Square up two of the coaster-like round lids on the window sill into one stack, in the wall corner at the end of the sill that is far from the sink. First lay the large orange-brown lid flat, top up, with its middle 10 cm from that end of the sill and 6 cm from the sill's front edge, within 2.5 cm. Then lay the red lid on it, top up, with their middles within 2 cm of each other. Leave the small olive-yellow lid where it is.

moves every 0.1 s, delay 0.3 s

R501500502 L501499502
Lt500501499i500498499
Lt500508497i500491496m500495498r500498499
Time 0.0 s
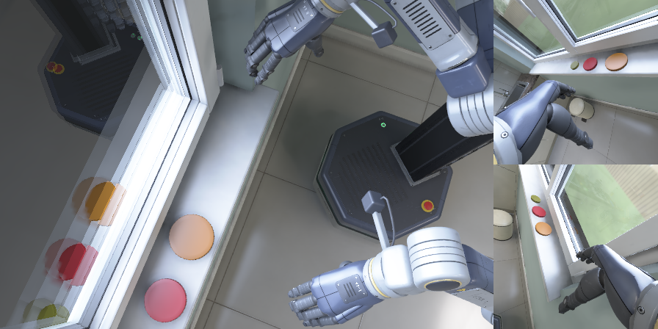C576 R520670341500600500408500460096t515488623i521606624m504606625r487607622l472604602e596657317 L535692248500600500592500540096t515512623i521394624m504394625r487393622l472396602e616689236

Lt499515492i500484491m500490494r500492495l499495497
Lt501520487i500478485m500481487r500485490l499489492
Lt502518486m500481486r500483488l498482484
Lt499510491i500489489l499486487
Lt499504495m500493494r500492494
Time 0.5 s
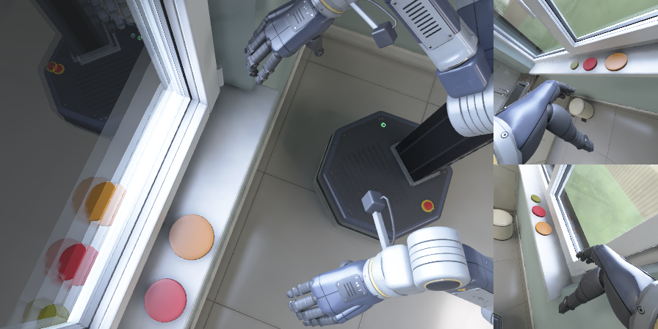C576 R520670341500600500408500460096t515488623i521606624m504606625r487607622l472604602e596657317 L535692249500600500592500540096t515519620i521389622m504389623r487391620l472395602e616689236

Lr500494495l499496495
Li500501501m500501501r500498498l500499499
R503499503500501499500 L496499503501499501500t500493507i500511509m500510509r500511508l502509509
R507499506500502498500 L490498505502498503500t500488510i500513510m500512510l502511511
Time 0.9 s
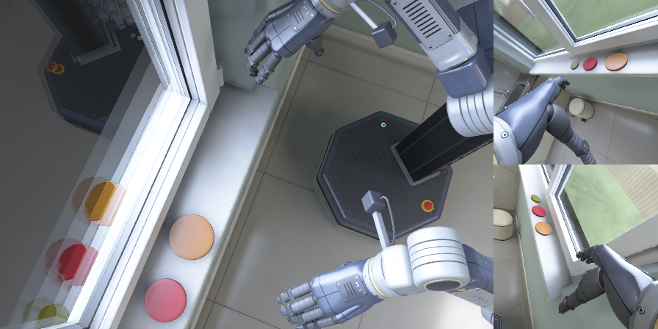C576 R520670341500600500408500460096t515488623i521606624m504606625r487607622l472604602e596657317 L535692249500600500592500540096t515536607i521371608m504371609r487374608l470378587e616689236

R513499512501504495500e504491499 L480497509504497505500t500488509i500514510m500513509r500511509l502511510
R519500518502506492500e508482498 L468495514507495507500t500491506i500506504m500507504r500504503l500505504
R524500521502508490500e512477499 L460494517509493510500t500494503i500505503m500506503r500504503
R528500523502508489500e512476500 L456494518509492511500i500503502m500503502
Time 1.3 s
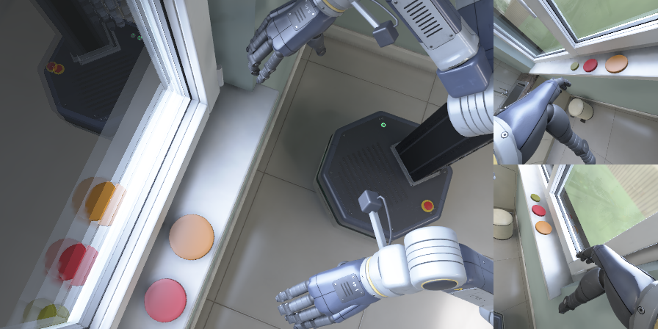C576 R521670342502600500408502461096t515488623i521606624m504606625r487607622l472604602e596657317 L533692249498600502591501541096t515531612i521379614m504378616r487380613l471384593e615689237

R529500525503509489500e505485501 L454494519510492511500t500497501i500501500m500500501
R529500525504509489500e499494501 L454494519510491512500t500496502i500507503m500504502
R528500524503509489500 L454494519510491512500t500505498i500500501m500501501
R527500523503508489500e489500501 L453494519510492512500t500499500i501500500m500502500
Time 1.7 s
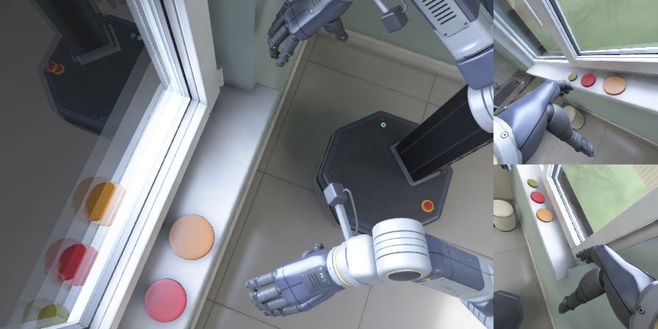C576 R531670350516599502405516472096t515488623i521606624m504606625r487607622l472604602e601647317 L515690256485598514586506550096t515521618i521387620m504386621r487385617l472389597e606688242

R524499521502507490500e488501500 L454495519510492512500t501500500i500498499m500499500
R520500518502506492500 L456495518510492512500t500498501
R515500513502505494500 L461495517509492510500m500499500
R510499509501503496500 L468495514507493509500
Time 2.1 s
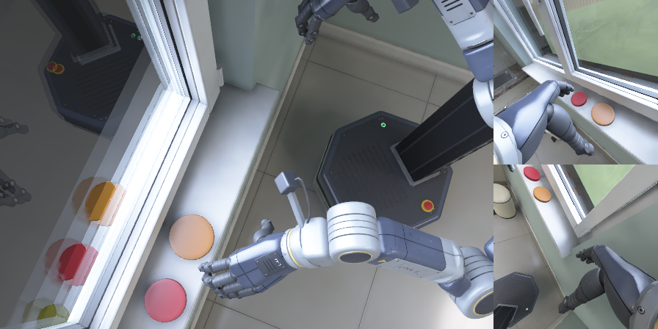C576 R544670360532595503406532486096t515488623i521606624m504606625r487607622l472604602e600646317 L493687265466591526578511562096t515521618i521388621m504388622r487386618l471389597e596687250

R506499505501501497500 L477497510505495507500
R503500502 L486497506503497505500
R501500501500500500500 L493497503
L498499502
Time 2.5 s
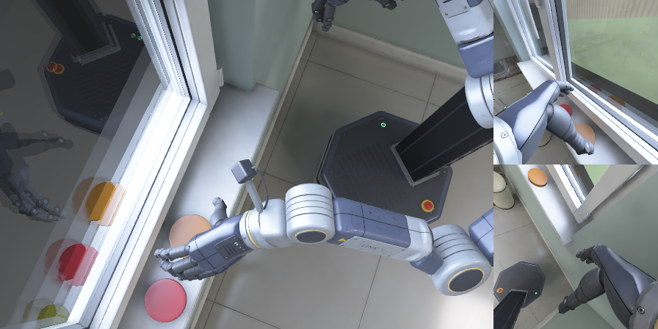C576 R551670366541591502409541494096t515488623i521606624m504606625r487607622l472604602e597645317 L475686272451580533568513572096t515519619i521388620m504387622r487386618l471389597e587685259

hold
hold
hold
hold
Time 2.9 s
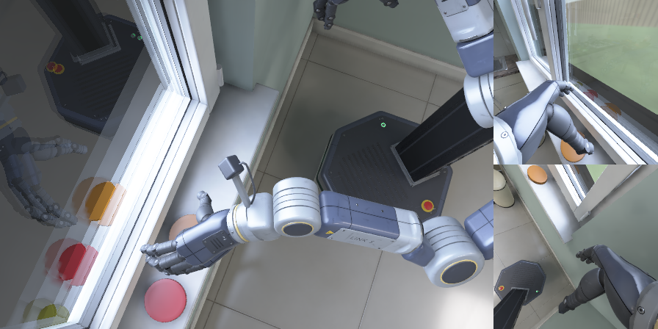C576 R552670366542591503410542494096t515488623i521606624m504606625r487607622l472604602e597645317 L470685274446577534566513574096t515519619i521388620m504387622r487386618l471389597e585684262

hold
R502499501 L502498501
hold
R502500502
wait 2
L501500501
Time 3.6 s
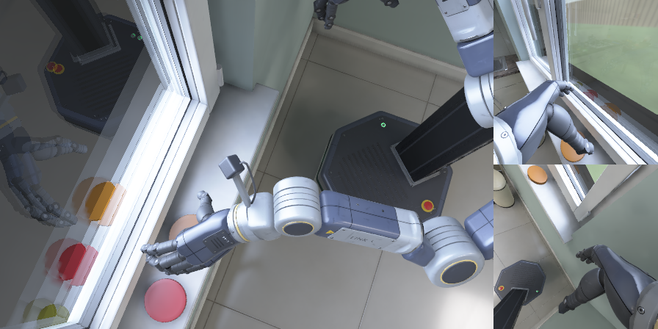C576 R552670366542591503410542494096t515488623i521606624m504606625r487607622l472604602e597645317 L470685274446577534566513574096t515519619i521388620m504387622r487386618l471389597e586684262

R501503501e500504500 L501503501e500502498
R501509501e500510500 L501509501e500508498
R501516500e499516500 L501515501e500515500
R501521500e499521500 L501521501e500520501
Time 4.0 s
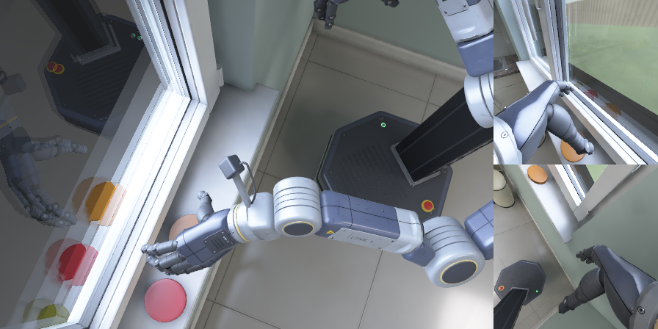C576 R552671366542591503410542494096t515488623i521606624m504606625r487607622l472604602e597645317 L470685274446577534566513574096t515519619i521388620m504387622r487386618l471389597e586684262

R501526501e500525500 L501526501e501523501
R501524501e499524500 L501524501e501523501
R501522501e499523500 L501521501e500521501
R501521501e499521500 L502520502e500520501
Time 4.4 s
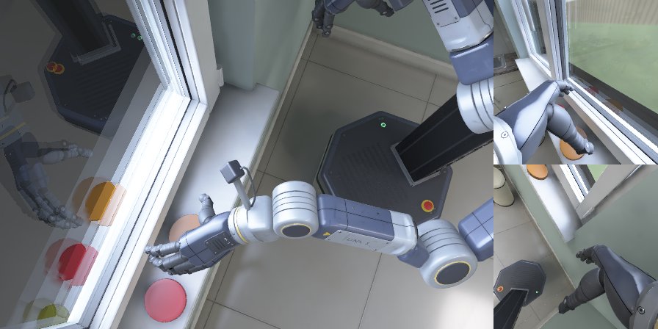C576 R552679366542591503410542494096t515488623i521606624m504606625r487607622l472604602e597652317 L470693274446577534566513574096t515519619i521388620m504387622r487386618l471389597e586690261

R501518501e499519500 L502518501e500518500
R501516501e499518500 L501516501e499517500
R501519501e499519500 L501518501e499519501
R501520501e499520500 L501519501501500500500e499519501
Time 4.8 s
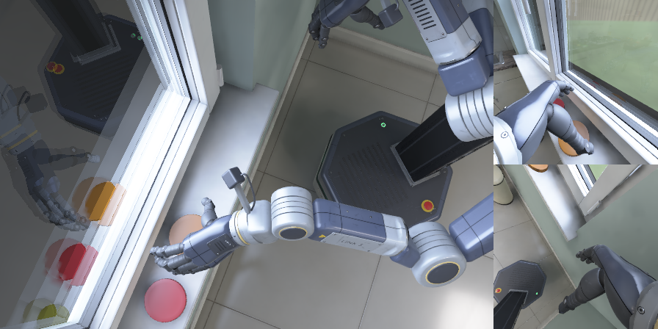C576 R552689366542591503410542494096t515488623i521606624m504606625r487607622l472604602e598662317 L471704274446577534566513574096t515519619i521388620m504387622r487386618l471389597e586700261

R501518501e499519500 L501518501e499518500
R501518501e498519500 L501517500e499518500
R501518501e499519500 L501518501e499518500
R501518501e499520500 L501518501e499519501
